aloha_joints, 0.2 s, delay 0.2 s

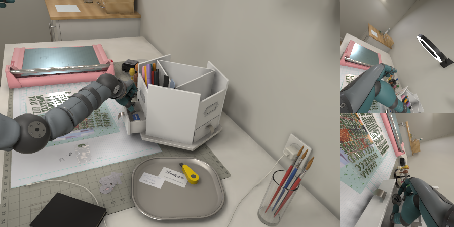R joints 50 31 -24 49 48 -42 -58, 667 -348 104, 42 -39 -82, 77 63 10, 18, tips 16 24 106, 17 68 108, 6 44 68, -10 41 60, -22 40 54. L joints 79 9 -56 121 15 -98 147, 472 -96 472, 56 -82 -16, -81 -57 10, 96, tips 15 12 123, 21 -106 124, 4 -106 125, -13 -107 122, -28 -104 102. Torso joints 717. Camera -56 -708 619, 80 24 -55, 34 -94 9
[1.387, 0.162, -0.980, 2.108, 0.263, -1.705, 2.564, 1.00, 0.015, 0.012, 0.123, 0.021, -0.106, 0.124, 0.004, -0.106, 0.125, -0.013, -0.107, 0.122, -0.028, -0.104, 0.102, 0.880, 0.538, -0.418, 0.861, 0.846, -0.726, -1.006, 0.18, 0.016, 0.024, 0.106, 0.017, 0.068, 0.108, 0.006, 0.044, 0.068, -0.010, 0.041, 0.060, -0.022, 0.040, 0.054, 0.717]

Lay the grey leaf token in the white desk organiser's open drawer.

[1.387, 0.162, -0.979, 2.110, 0.263, -1.705, 2.564, 1.00, 0.015, 0.012, 0.123, 0.021, -0.106, 0.124, 0.004, -0.106, 0.125, -0.013, -0.107, 0.122, -0.028, -0.104, 0.102, 0.949, 0.470, -0.398, 0.580, 1.012, -0.613, -1.311, 0.15, 0.016, 0.025, 0.106, 0.018, 0.065, 0.106, 0.006, 0.044, 0.067, -0.010, 0.041, 0.060, -0.022, 0.040, 0.055, 0.717]
